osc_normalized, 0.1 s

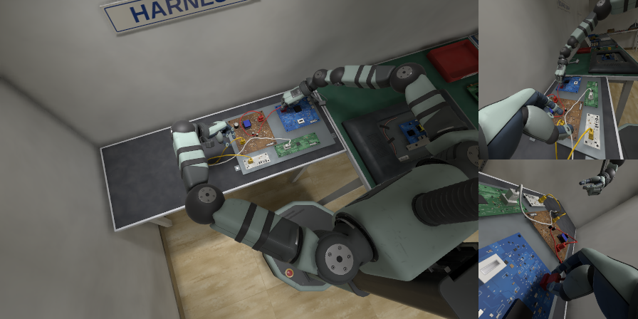R 592 -102 41, 12 14 -98, 19 97 16, 5, tips 8 27 104, 13 52 107, 6 38 52, -8 36 47. L 513 219 189, -50 -34 -80, -56 83 -1, 12, tips 13 -22 104, 12 -57 105, 5 -37 62, -8 -34 55. Base. Camera 183 385 985, 30 -18 -94, -50 -87 1

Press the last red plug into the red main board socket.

[0.000, -0.004, 0.001, 0.039, 0.002, -0.010, 1.00, 0.000, 0.000, 0.000, 0.000, 0.000, 0.000, 0.000, 0.000, 0.000, 0.000, 0.000, 0.000, 0.000, 0.000, 0.000, 0.000, 0.000, 0.000, 0.70, 0.000, 0.000, 0.000, 0.000, 0.000, 0.000, 0.000, 0.000, 0.000, 0.000, 0.000, 0.000, 0.000, 0.000, 0.000]
